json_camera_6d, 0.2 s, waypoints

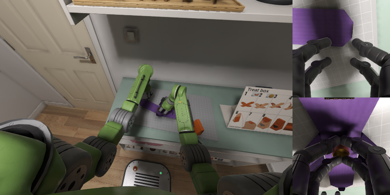R 119 92 795, -23 47 85, -45 72 -53, 0, tips 19 -8 146, 18 5 146, -18 7 145, -18 -6 145. L -14 -9 832, -4 58 82, -89 -39 24, 32, tips 19 24 147, 18 -24 147, -18 -24 147, -18 24 147. Base. Camera 1529, 0 -59 -81
{"right": {"position": [0.119, 0.092, 0.795], "rotation": [0.861, 0.506, -0.044, -0.451, 0.722, -0.525], "gripper": 0.000, "thumb": [0.019, -0.008, 0.146], "index": [0.018, 0.005, 0.146], "middle": [-0.018, 0.007, 0.145], "ring": [-0.018, -0.006, 0.145]}, "left": {"position": [-0.014, -0.009, 0.832], "rotation": [-0.460, 0.716, -0.525, -0.887, -0.394, 0.240], "gripper": 0.032, "thumb": [0.019, 0.024, 0.147], "index": [0.018, -0.024, 0.147], "middle": [-0.018, -0.024, 0.147], "ring": [-0.018, 0.024, 0.147]}, "base": [0.000, 0.000, 0.000]}

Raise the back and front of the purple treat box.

{"right": {"position": [0.119, 0.093, 0.796], "rotation": [0.862, 0.504, -0.049, -0.451, 0.721, -0.526], "gripper": 0.000, "thumb": [0.019, -0.005, 0.145], "index": [0.018, 0.001, 0.144], "middle": [-0.018, 0.006, 0.144], "ring": [-0.018, -0.004, 0.144]}, "left": {"position": [-0.024, -0.010, 0.831], "rotation": [-0.460, 0.720, -0.520, -0.883, -0.308, 0.355], "gripper": 0.032, "thumb": [0.019, 0.025, 0.147], "index": [0.018, -0.024, 0.147], "middle": [-0.018, -0.024, 0.146], "ring": [-0.018, 0.024, 0.146]}, "base": [0.000, 0.000, 0.000]}
